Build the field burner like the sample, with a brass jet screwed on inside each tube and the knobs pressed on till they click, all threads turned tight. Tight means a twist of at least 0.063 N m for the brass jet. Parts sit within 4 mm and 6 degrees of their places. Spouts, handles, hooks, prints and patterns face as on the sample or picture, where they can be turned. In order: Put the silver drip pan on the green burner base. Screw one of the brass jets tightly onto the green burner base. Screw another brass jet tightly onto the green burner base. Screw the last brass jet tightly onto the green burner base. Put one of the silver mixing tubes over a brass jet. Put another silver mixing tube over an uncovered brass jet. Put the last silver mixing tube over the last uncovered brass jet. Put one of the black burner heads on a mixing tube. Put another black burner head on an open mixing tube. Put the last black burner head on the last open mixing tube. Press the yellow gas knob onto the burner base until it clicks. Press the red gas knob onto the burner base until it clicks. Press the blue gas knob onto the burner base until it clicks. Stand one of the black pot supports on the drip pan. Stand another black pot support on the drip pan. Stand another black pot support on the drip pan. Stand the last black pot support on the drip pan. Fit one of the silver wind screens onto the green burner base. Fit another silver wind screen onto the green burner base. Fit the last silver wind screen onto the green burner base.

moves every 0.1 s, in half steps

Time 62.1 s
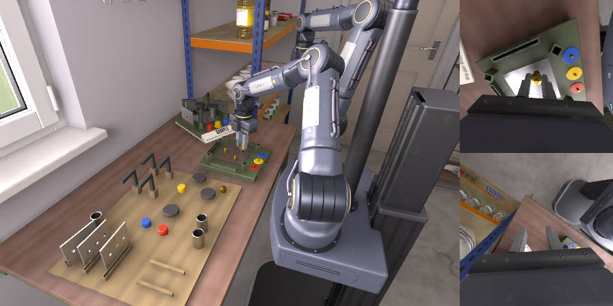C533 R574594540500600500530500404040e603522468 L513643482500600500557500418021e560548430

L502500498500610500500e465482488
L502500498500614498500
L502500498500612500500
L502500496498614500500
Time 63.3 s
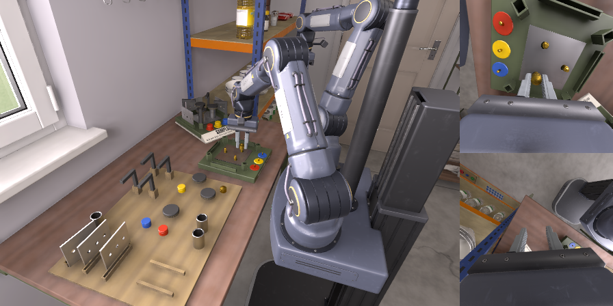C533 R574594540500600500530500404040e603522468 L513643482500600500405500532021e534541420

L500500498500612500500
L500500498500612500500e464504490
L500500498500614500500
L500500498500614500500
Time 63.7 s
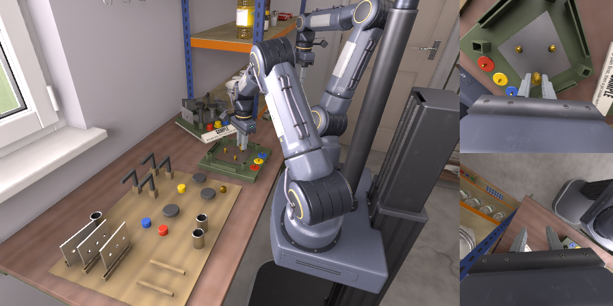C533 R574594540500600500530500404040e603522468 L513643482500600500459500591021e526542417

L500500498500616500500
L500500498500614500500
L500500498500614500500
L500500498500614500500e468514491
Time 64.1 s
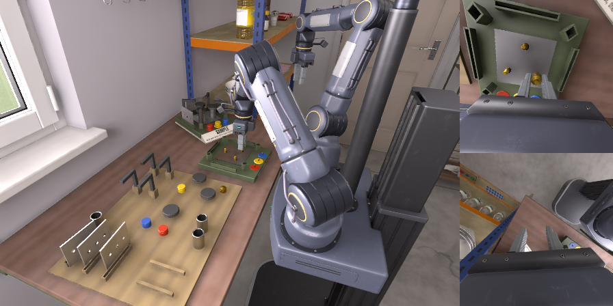C533 R574595540500600500530500404040e603522468 L513643482500600500541500591021e517544415

L500500498500612500500
L500500498500614500500
L500500498500614500500
L500500498500612500500
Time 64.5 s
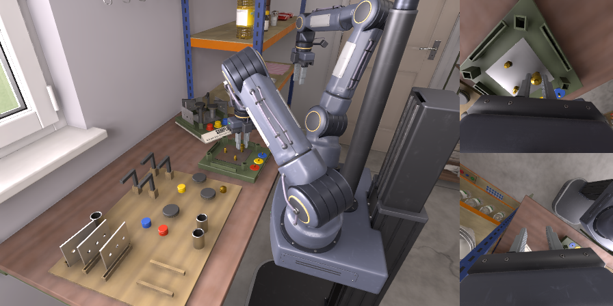C533 R574594540500600500530500404040e603522468 L513643482500600500595500532021e510548413

L500500498500590500500e462524494
L500500498500560500510e446542490
L500500498500526500508e454538492
L500500498500500500500
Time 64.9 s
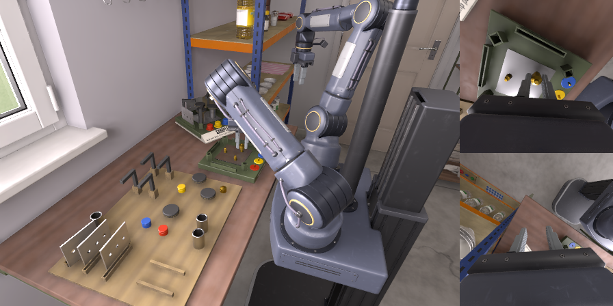C533 R574594540500600500530500404040e603522468 L513643482500600500600500495022e500554411

L500500498500478500500
L502500498500460500500
L502498498500430500500
L504498498500404500500
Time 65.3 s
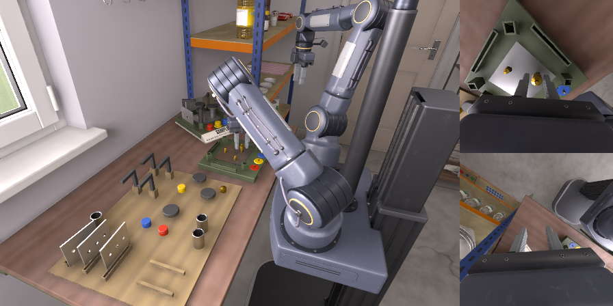C533 R574595540500600500530500404040e603522468 L513643482500600500594500533029e502553411

L502498498500388500500
L502498498500386500500
L502498496500386500500
L502498498500386500500
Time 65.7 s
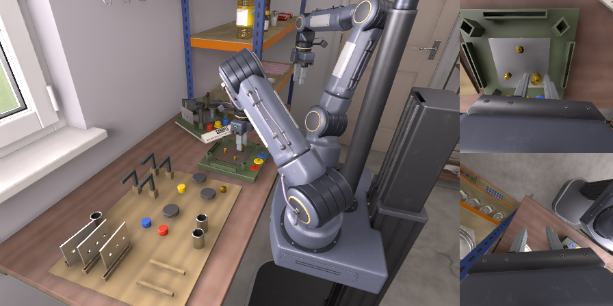C533 R574595540500600500530500404040e603522468 L513643482501600500539500592029e508548413

L502500498500388500500
L500498498500384502500
L500498496500386502500
L502498498500386500500
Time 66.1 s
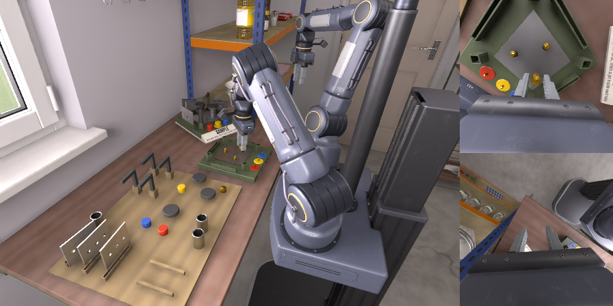C533 R574595540500600500530500404040e603522468 L513643482500600500457500590029e515545414

L502500498500388500500
L502498498500388500500
L502498498500388500500
L500498496500388500500
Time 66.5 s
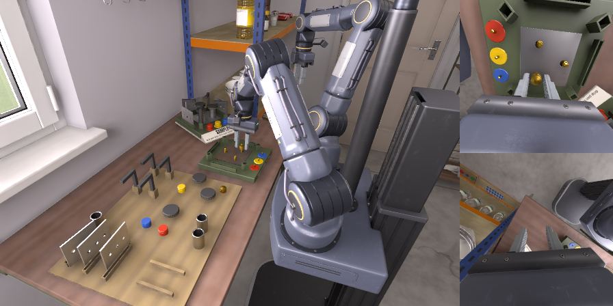C533 R574595540500600500530500404040e603522468 L513643482500600500404500529029e523542417

L500500496500388500500
L502498498500388500500e547494514
L502498498500386500500
L502498498500386500500
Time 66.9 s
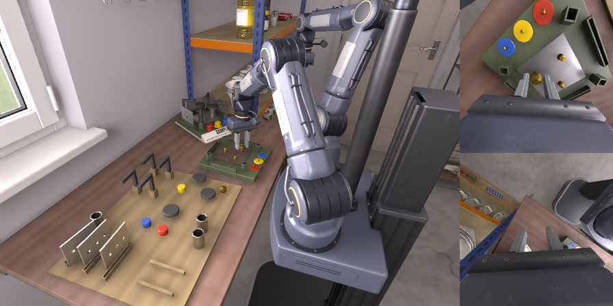C533 R574595540500600500530500404040e603522468 L513643482500600500414500449029e532541419

L500500498500386500500
L500500498500388502500
L502498498500388502500
L502498496500384500500
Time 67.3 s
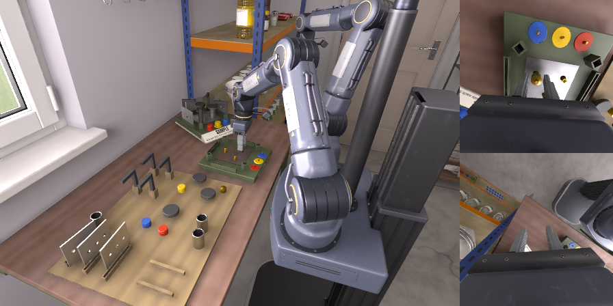C533 R574595540500600500530500404040e603522468 L513643482500600499479499402029e541542423

L502500496502386500500
L500500498502386500500
L502498498500384500500e547514518
L502498498500386500500
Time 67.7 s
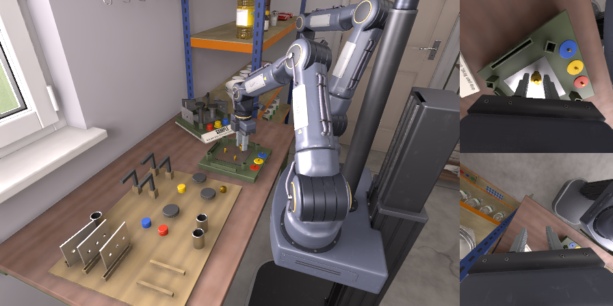C533 R574594540500600500530500404040e603522468 L513643482500600500559500420029e549543426

L502498498500386500500
L500500498500392500490
L500500498500416500500
L500500498500446500500
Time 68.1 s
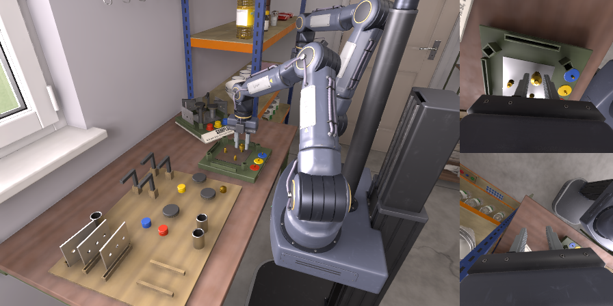C533 R574595540500600500530500404040e603522468 L513643482500600500597500475029e557547429

L500498498500474500500
hold
hold
hold
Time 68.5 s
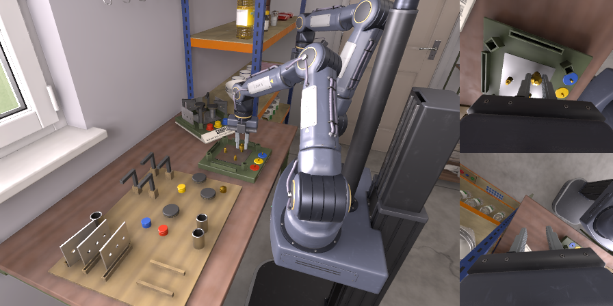C533 R574594540500600500530500404040e603522468 L513643482500600500598500483022e557547429

L500498498500500500496
hold
hold
L500498498500516500500
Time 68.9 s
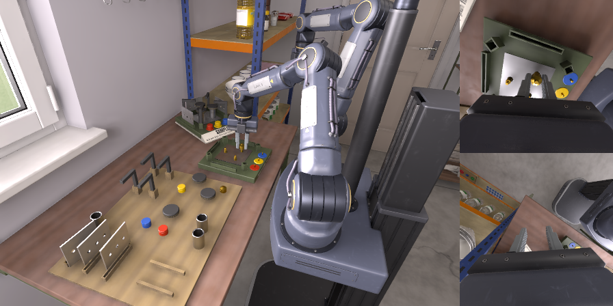C533 R574594540500600500530500404040e603522468 L513643482500600500598499481022e557547429

L500498498500538500500
L500498498500570500500
L500498498500598500500
L502498498502610500500e469486485
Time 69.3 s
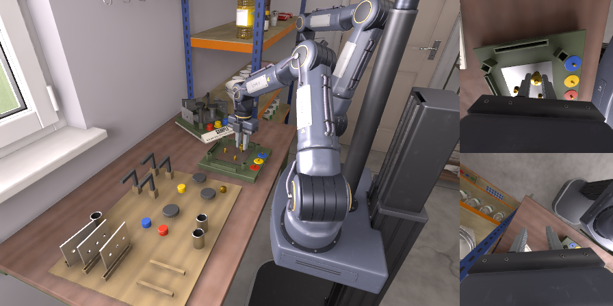C533 R574595540500600500530500404040e603522468 L513643482500600499573500431022e553545427

L502498498502614500500
L502498498500612500500
L500498498500616500500
L500498498500614500500
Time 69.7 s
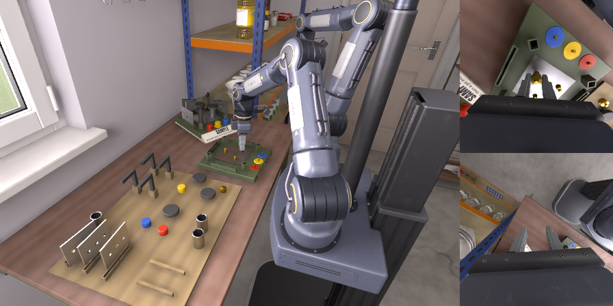C533 R574594540500600500530500404040e603522468 L513644482500600500498500400022e545542424

L500498498500612500500
L500498498500612500500
L500498498500612500500
L500498498500614500500
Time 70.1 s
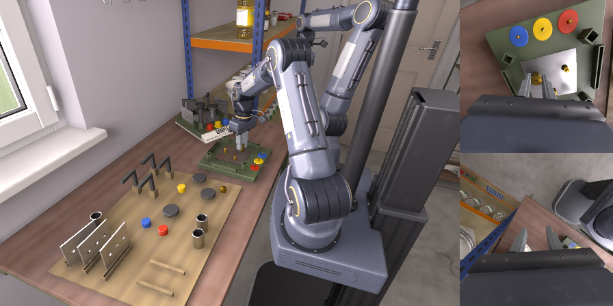C533 R574594540500600500530500404040e603522468 L513644482500600500425500434022e536541421

L500498498500614500500
L500498498500614500500
L500498498500614500500e466504492
L500498498500614500500
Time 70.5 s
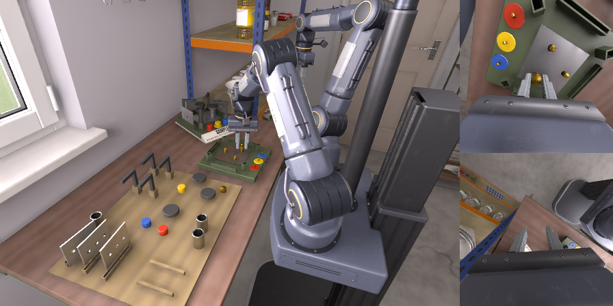C533 R574594540500600500530500404040e603522468 L513644482500600500401500512022e527542418

L500498498500614500500
L500498498500612500500
L500498498500614500500
L500498498500614500500
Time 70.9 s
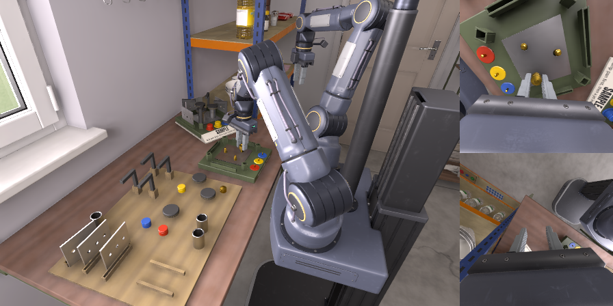C533 R574595540500600500530500404040e603522468 L513644482500600500442500582022e519544416

L500498498500612500500
L500498498500612500500
L500498498500612500500
L500498498500612500500
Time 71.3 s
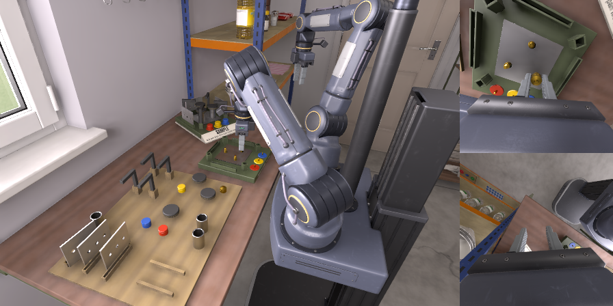C533 R574594540500600500530500404040e603522468 L513644482500600500521500598022e511547414

L500498498500614500500
L500498498500614500500
L500498498502614500500
L500498498502614500500
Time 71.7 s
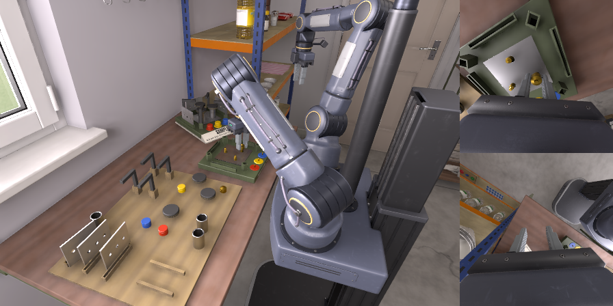C533 R574595540500600500530500404040e603522468 L513644482500600500587500549022e504552412

L500498498500606500500
L500498498500582500500
L500498498500552500510
L500498498500522500508
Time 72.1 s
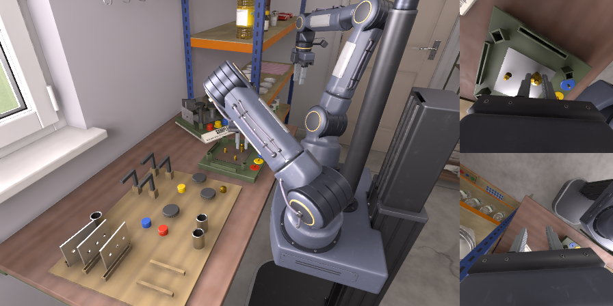C533 R574594540500600500530500404040e603522468 L513644482500600500600500499022e499555411

L500498498500500500500
L500498498500482500500
L504500496500466500500
L504500496500434500500
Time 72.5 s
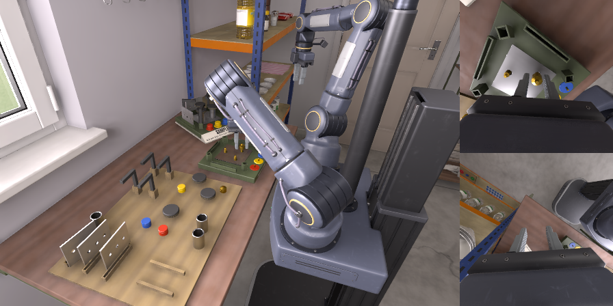C533 R574595540500600500530500404040e603522468 L513644482500600500599500516030e500555411

L502500498500404500500
L502498498500390500500
L502498498500388500500
L502498496500388500500e538474508
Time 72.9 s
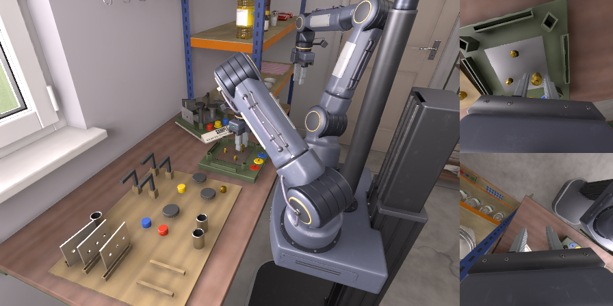C533 R574595540500600500530500404040e603522468 L513644482501600500558500582030e505550412

L502498498500388500500
L502498498500386500500
L502500498500390500500
L500498498500388502500
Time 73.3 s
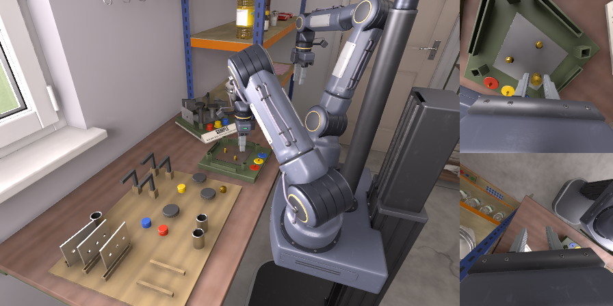C533 R574595540500600500530500404040e603522468 L513644482501600500479500598030e513546414

L500498498500386502500
L502498498500386500500
L502498498500388500500
L500498498500390500500
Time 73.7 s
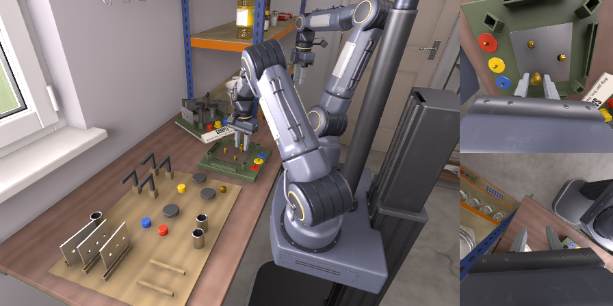C533 R574595540500600500530500404040e603522468 L513644482500600500414500550030e521543416

L502498496500388500500
L502500496500388500500
L502500498500390500500
L502498498502388500500e547496514
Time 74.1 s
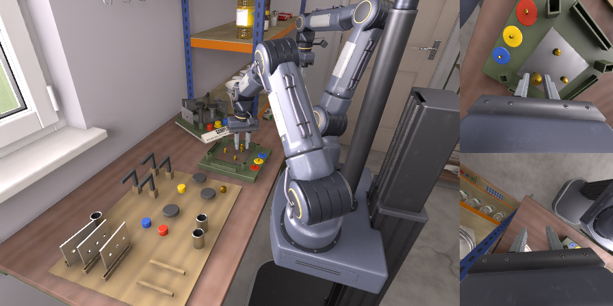C533 R574595540500600500530500404040e603522468 L513644482500600500404500471030e529542419

L500498498502388500500
L502498498500390500500
L500500498500388500500
L502498498500390500500
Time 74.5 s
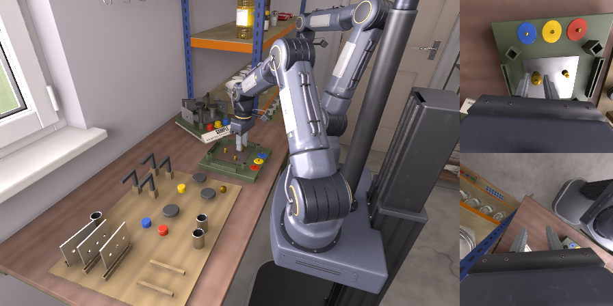C533 R574595540500600500530500404040e603522468 L513644482500600500456500410030e538541422

L502498496500388500500
L502498498500386500500
L500500498500388500500
L500500498500388500500
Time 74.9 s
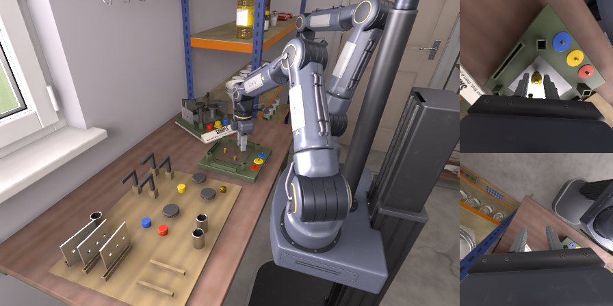C533 R574595540500600500530500404040e603522468 L513644482500600500536500407030e546543425

L502500496500390500500
L502498498500388500500
L500498498500390500500e545518518
L500498498500388500500
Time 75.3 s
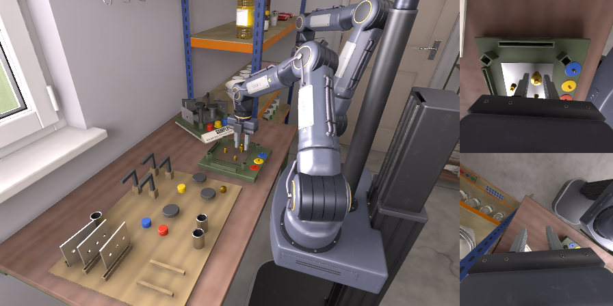C533 R574594540500600500530500404040e603522468 L513644482500600500593499464030e555546428

L502500498500390502500
L502500496500390502500
L500500496500392500490
L500500498500420500500
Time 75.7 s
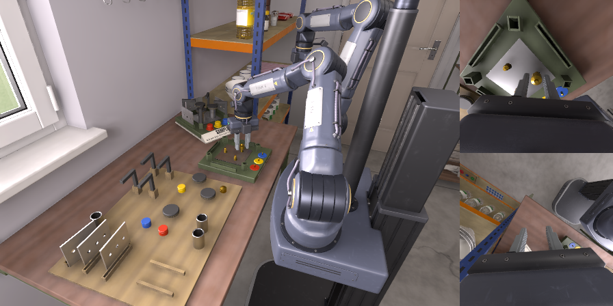C533 R574595540500600500530500404040e603522468 L513644482500600500592500540030e562550431

L500498500500452500500
L502498498500478500500
hold
L500498496500500500496
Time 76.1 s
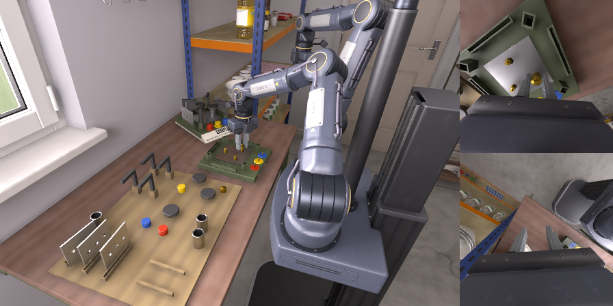C533 R574595540500600500530500404040e603522468 L513644482500600500585500553022e564552432

hold
hold
hold
L502498498500516500500
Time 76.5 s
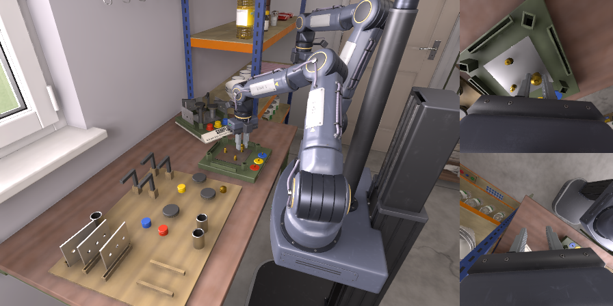C533 R574595540500600500530500404040e603522468 L513644482500600500585500552022e564552432

L502498498500538500500
L502498498500570500500
L500498496500596500500e475484489
L500498496500610500500
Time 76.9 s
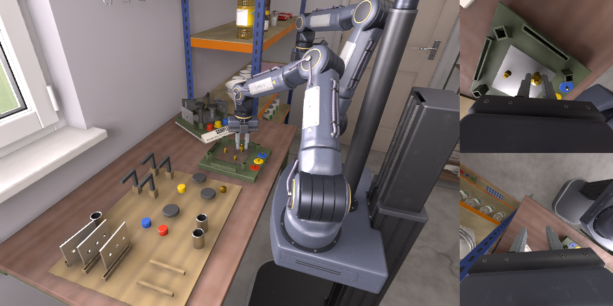C533 R574595540500600500530500404040e603522468 L513644482500600500600500499022e560549431

L500498496500614500500
L500498498500616500500
L502498498500612500500
L502498498500612498500
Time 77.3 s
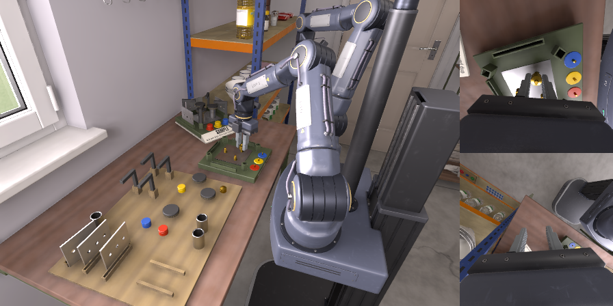C533 R574594540500600500530500404040e603522468 L513644482499600500566500425022e552545427

L502498498500614498500
L500498498500614500500
L500498498500612500500e463492488
L500498498500612500500
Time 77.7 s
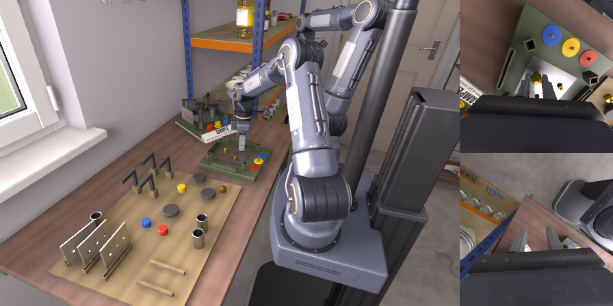C533 R574595540500600500530500404040e603522468 L513644482500600500488500401022e544542424

L500498498500616500500
L500498498500612500500
L500498498500612500500
L500498498500614500500
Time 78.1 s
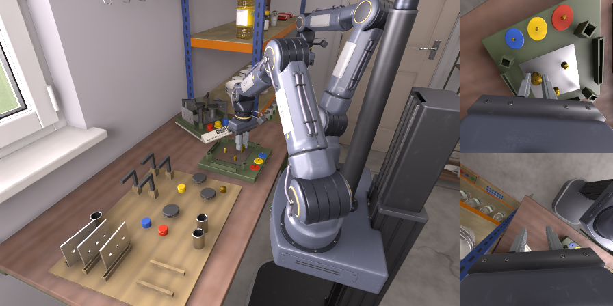C533 R574594540500600500530500404040e603522468 L513644482500600500419500442022e535541420

L500498498500614500500
L500498498500614500500
L500498498500614500500e466506492
L500498498500614500500
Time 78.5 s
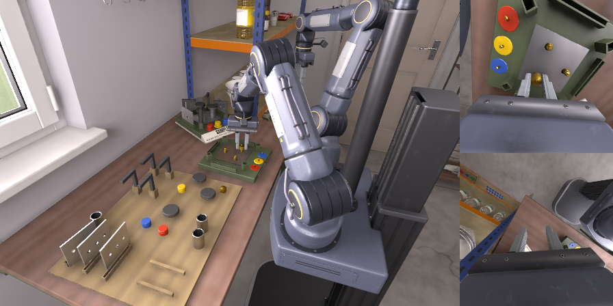C533 R574595540500600500530500404040e603522468 L513644482500600500402500522022e526542418

L500498498500614500500
L500498498500614500500
L500498498500614502500
L500498498500612502500
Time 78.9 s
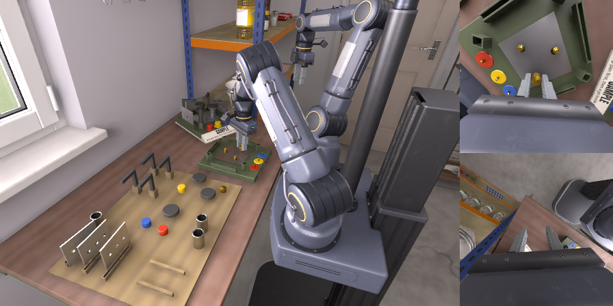C533 R574594540500600500530500404040e603522468 L513644482500600500451500587022e518544415

L500498498500614500500
L500498498500612500500
L500498498500614500500
L500498498500614500500
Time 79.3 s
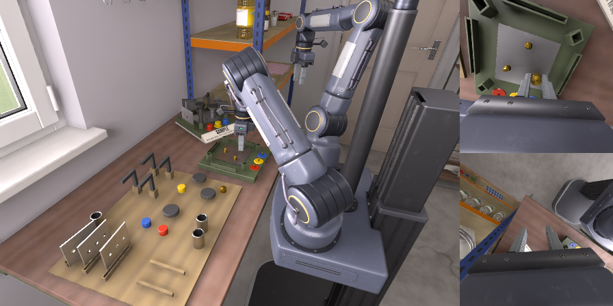C533 R574594540500600500530500404040e603522468 L513644482500600500531500595022e510548413

L500498498500610500500
L500498498500582500500
L500498498500554500500
L500498498500526500500
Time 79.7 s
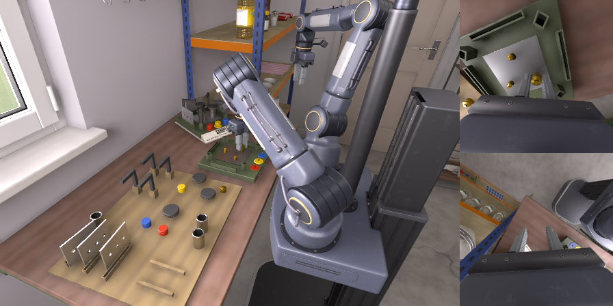C533 R574594540500600500530500404040e603522468 L513644482500600500576500566022e504551412

hold
hold
L500498498500516500500
L500498498500538500500
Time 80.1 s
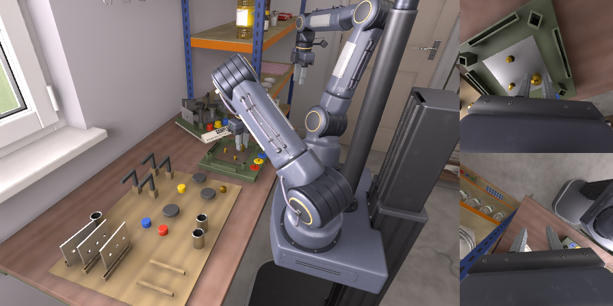C533 R574595540500600500530500404040e603522468 L513644482500600499582500557022e504552412

L500498498500570500500
L500498498502592500500
L500498498502582500500
L500498498500556500500
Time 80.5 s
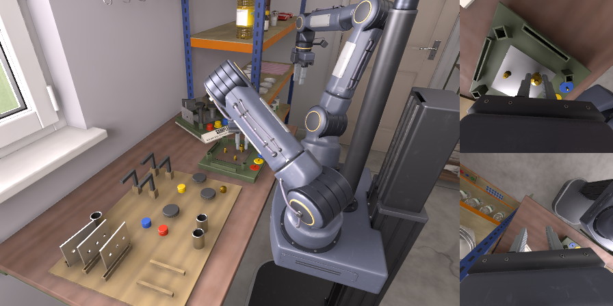C533 R574595540500600500530500404040e603522468 L513644482500600500600500505022e500555411

L500498498500526500500
L500498498500510500500
hold
hold
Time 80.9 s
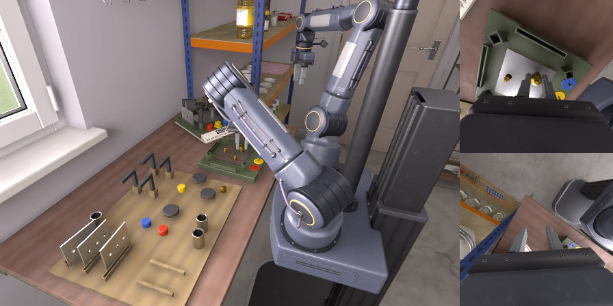C533 R574594540500600500530500404040e603522468 L513644482501600500600499496022e499556411

L500498498500500500500
hold
hold
hold
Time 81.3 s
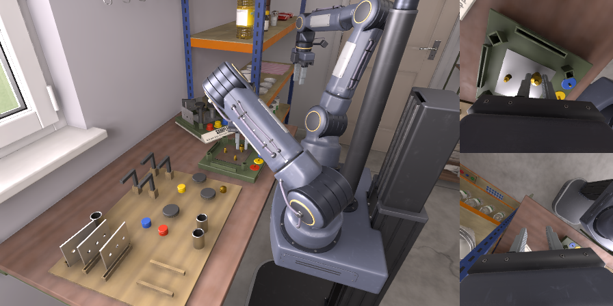C533 R574595540500600500530500404040e603522468 L513644482501600500600499496022e499556411

L500498498500494500510
L500498498500488502507
L500498498500478502500
L500498498500464500500
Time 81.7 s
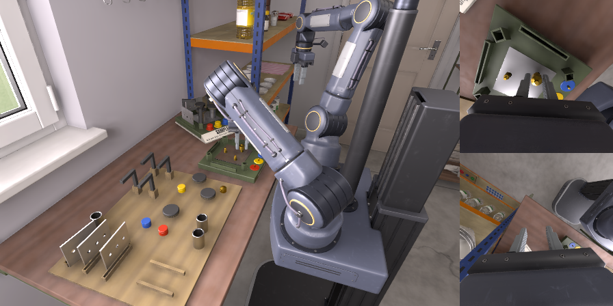C533 R574595540500600500530500404040e603522468 L513644482500600500600500507031e499555411

L502498498500434500500
L504500496500404500500
L504500496500390500500
L502498498500388500500
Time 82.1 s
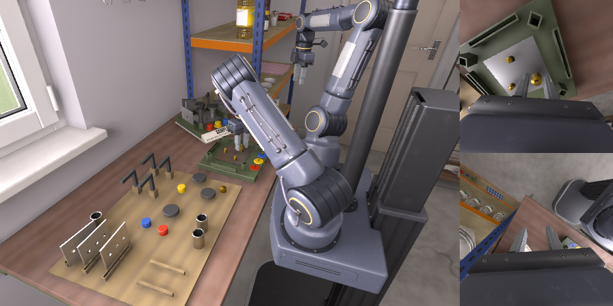C533 R574595540500600500530500404040e603522468 L513644482500600500573500569029e504552412

L502498498500388500500
L502498498502390500500
L500498496500388500500
L500498498500390500500
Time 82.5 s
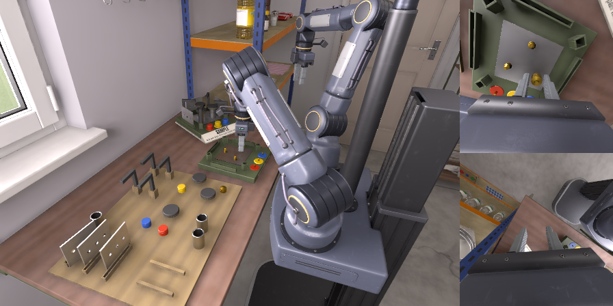C533 R574595540500600500530500404040e603522468 L513644482500600500501500600029e510547413

L502498498500386500500
L502498498500386500500
L502498498500390500500
L502500498500388500500
